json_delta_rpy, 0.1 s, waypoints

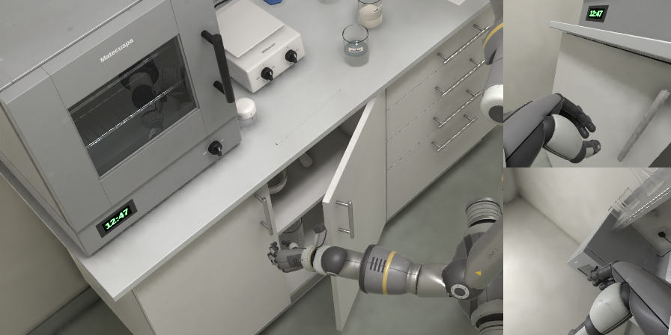R 373 -265 1478, 27 96 3, 96 -26 -9, 81, tips 13 -10 103, 18 89 104, 3 90 105, -11 90 102, -24 88 86. L 730 53 749, 33 -77 -55, -92 -40 0, 11, tips 13 -28 104, 18 -51 105, 3 -51 105, -10 -52 102, -23 -53 92. Camera 486 1172 2532, 15 -60 -78, -99 -7 -13

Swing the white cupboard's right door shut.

{"right": {"position": {"x": -0.3, "y": -0.1, "z": 0.2}}, "left": {"position": {"x": -90.5, "y": 3.8, "z": -10.0}, "rotation": {"roll": -0.1, "pitch": -0.7, "yaw": -2.0}, "thumb": {"thumb_x": 0.0, "thumb_y": 0.6, "thumb_z": 0.3}, "index": {"index_x": 0.4, "index_y": -0.5, "index_z": 0.3}, "middle": {"middle_x": 0.0, "middle_y": -0.2, "middle_z": 0.1}, "ring": {"ring_x": 0.0, "ring_y": -0.3, "ring_z": 0.0}, "little": {"little_x": 0.0, "little_y": 0.0, "little_z": -0.1}}}
